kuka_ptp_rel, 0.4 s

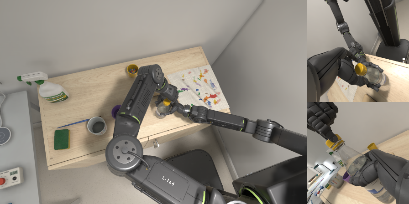R joints 28 3 -65 70 -146 -3 -101, 474 218 119, -8 99 -12, 100 8 0, 43, tips 13 14 104, 17 77 107, 3 64 106, -11 69 102, -24 81 90. L joints 90 49 -103 87 128 -76 -93, 475 198 214, 0 0 -100, 53 85 0, 36, tips 13 -6 105, 12 -73 105, 5 -37 62, -8 -34 55, -18 -33 50. Torso joints 806. Camera 272 404 956, 28 -19 -94, -30 -95 10

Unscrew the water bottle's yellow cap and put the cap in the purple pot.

R: GRIP(28.5)
R: SET_ring({ring_x 0.0, ring_y -4.4, ring_z 0.0})
R: SET_little({little_x 0.0, little_y -1.0, little_z -0.4})
L: PTP_REL {A1 0.06, A2 -0.01, A3 -0.10, A4 -0.01, A5 0.05, A6 0.04, A7 -0.04}
L: GRIP(30.6)
L: SET_thumb({thumb_x -0.5, thumb_y -2.6, thumb_z 0.3})
L: SET_index({index_x 0.0, index_y 5.0, index_z 0.0})
